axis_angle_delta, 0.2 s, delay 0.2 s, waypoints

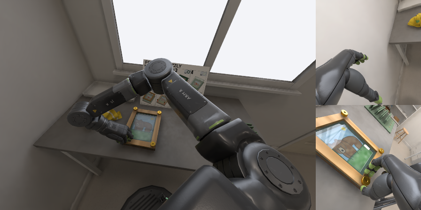R 398 -79 47, 0 0 -100, -60 -80 0, 31, tips 15 24 124, 23 70 125, 6 70 125, -10 40 66, -22 39 60. L 298 408 348, 0 0 -100, -100 0 0, 96, tips 15 12 123, 21 -106 124, 4 -106 125, -13 -107 122, -28 -104 102. Base. Head -36 41. Camera 109 -48 541, 55 -45 -71, -59 -81 6

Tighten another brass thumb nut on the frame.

right position: 0.1 0.0 0.1; rotation: 0.00 0.01 1.00 20.9; gripper: 2.3; thumb: 0.0 0.5 0.0; index: 0.0 -0.4 0.0; middle: 0.0 -0.5 0.0; little: 0.0 0.0 0.0
left position: 0.0 0.0 0.0; rotation: 0.71 -0.65 0.25 0.1
base: 0.0 0.0 0.1
head: 0.2 -0.1
